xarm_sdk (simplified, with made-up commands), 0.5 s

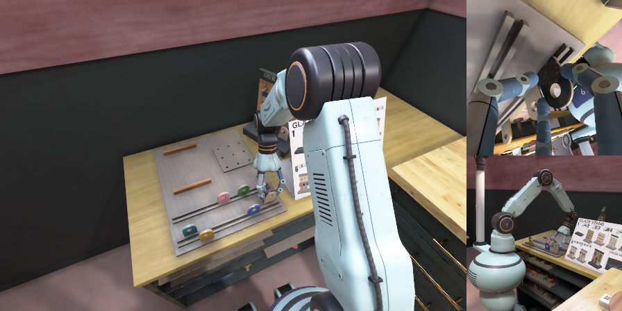R 357 -81 64, -48 14 -87, -88 -11 47, 38, tips 0 -17 147, 29 14 150, -29 15 150. Base. Camera 45 180 697, 61 -25 -75, -38 -92 0
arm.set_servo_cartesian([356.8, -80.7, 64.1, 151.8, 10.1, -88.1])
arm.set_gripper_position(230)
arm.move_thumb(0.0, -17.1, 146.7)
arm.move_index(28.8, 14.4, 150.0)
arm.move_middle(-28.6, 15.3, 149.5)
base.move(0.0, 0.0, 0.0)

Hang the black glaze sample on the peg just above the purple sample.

arm.set_servo_cartesian([377.7, -81.9, 141.1, 155.4, 9.1, -80.0])
arm.set_gripper_position(142)
arm.move_index(22.8, 14.4, 149.0)
arm.move_middle(-22.4, 14.0, 148.2)
base.move(0.0, -0.2, 0.0)
